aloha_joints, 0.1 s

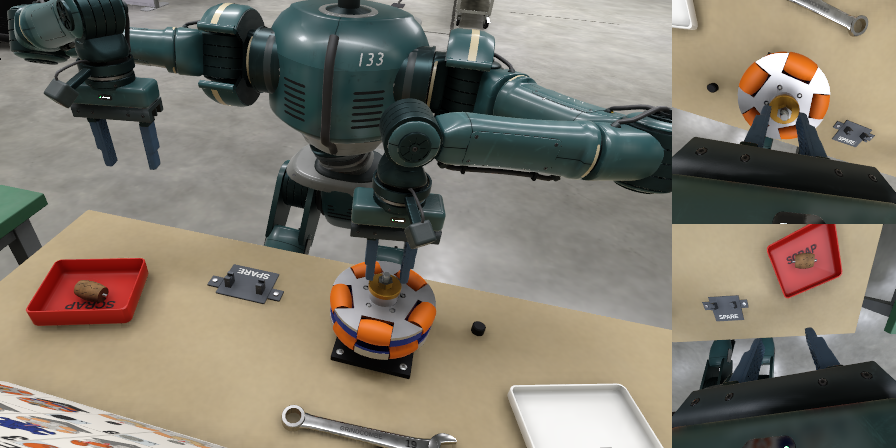R joints 104 68 -78 127 -70 106 -127, 327 -263 1021, 0 0 -100, 17 -99 0, 58. L joints 97 45 -87 119 -82 94 -97, 381 152 947, 0 0 -100, 16 -99 0, 36. Torso joints 327. Base. Camera 837 174 1369, -78 -17 -61, -25 97 5
[1.693, 0.790, -1.527, 2.080, -1.432, 1.641, -1.685, 0.33, 1.819, 1.187, -1.364, 2.224, -1.221, 1.851, -2.212, 0.53, 0.327, 0.000, 0.000, 0.000]

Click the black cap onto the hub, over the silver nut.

[1.749, 0.809, -1.486, 2.074, -1.358, 1.696, -1.585, 0.33, 1.819, 1.187, -1.364, 2.225, -1.221, 1.851, -2.212, 0.53, 0.327, 0.000, 0.000, 0.000]
